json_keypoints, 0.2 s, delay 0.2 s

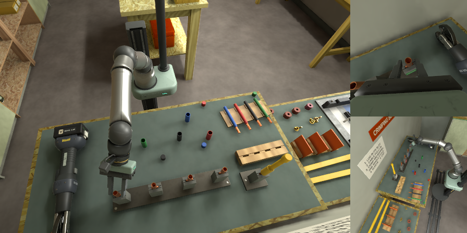R 804 -166 1240, 66 -26 -71, -37 -93 1, 35. Base. Camera 958 6 1938, -51 12 -85, 21 98 1
{"arm": {"points": [725.8, -134.7, 1325.4, 814.6, -140.6, 1240.3, 794.3, -192.0, 1240.6]}, "base": [0.0, 0.0, 0.000]}

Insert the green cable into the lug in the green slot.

{"arm": {"points": [677.3, -89.7, 1361.1, 765.4, -93.1, 1275.2, 746.4, -145.0, 1275.5]}, "base": [0.0, 0.2, 0.000]}
